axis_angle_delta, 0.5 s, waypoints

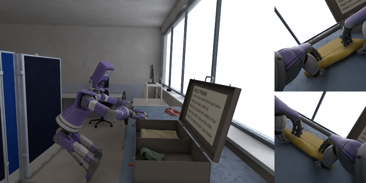R 582 -73 27, 38 19 -90, 91 9 41, 39, tips 15 20 124, 21 74 125, 4 75 125, -13 75 121. L 593 60 26, 38 -17 -91, -91 9 -40, 38, tips 15 -21 124, 21 -74 125, 4 -76 125, -13 -72 122. Base. Camera 475 -1727 543, 2 99 -12, 100 -2 3

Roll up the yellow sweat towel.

right position: 0.0 0.0 -0.2; rotation: -0.08 -1.00 -0.01 3.6; gripper: 2.5; thumb: 0.0 0.8 0.0; index: 0.0 -0.7 0.0; middle: 0.0 -0.6 0.0; ring: 0.0 -0.9 0.0
left position: -0.1 0.0 -0.2; rotation: 0.06 -1.00 0.01 3.9; gripper: 2.9; thumb: 0.0 -0.3 0.0; index: 0.0 0.6 0.0; middle: 0.0 0.6 0.0; ring: 0.0 0.5 0.0
base: 0.0 0.0 0.0
